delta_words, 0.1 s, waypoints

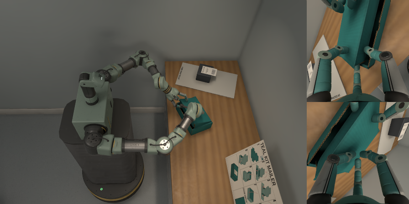R 285 1362 874, 22 83 51, 73 -49 48, 12, tips 0 -14 146, 12 7 147, -12 7 146. L 201 1398 960, 67 72 -18, -45 20 -87, 44, tips 0 26 150, 27 -18 146, -25 -18 146. Base. Camera 2356, 0 82 57, 100 0 0

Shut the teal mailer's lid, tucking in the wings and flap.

R left 4 down 11 near 2 tipaway 1 close 1t500500500i500500500m500500500 L left 5 up 4 away 1 tipaway 0 close 15t500498499i493502498m504502499 B500500500
